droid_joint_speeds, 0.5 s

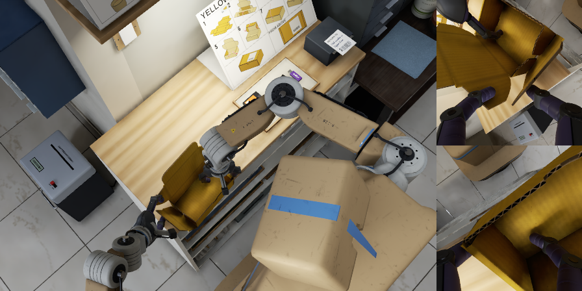R joints 93 -5 -113 79 -68 1 118, 397 -53 17, 9 -2 -100, 55 83 4, 58, tips 0 -38 146, 0 36 146. L joints 50 47 -45 118 -69 -17 92, 416 149 113, 35 -59 -73, -54 51 -67, 42, tips 0 31 146, 0 -27 147. Torso joints 481. Base. Camera -8 224 1347, 33 -24 -91, -69 -72 -6

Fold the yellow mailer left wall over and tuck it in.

[0.00, 0.00, 0.00, 0.00, 0.00, 0.00, 0.00, 0.39, 0.000, 0.000, 0.000, 0.000, 0.004, -0.002, -0.06, -0.14, -0.05, -0.04, 0.20, 0.19, -0.94, 0.76, 0.000, -0.012, -0.003, 0.000, 0.021, -0.004, 0.000, 0.000, 0.000, 0.000]
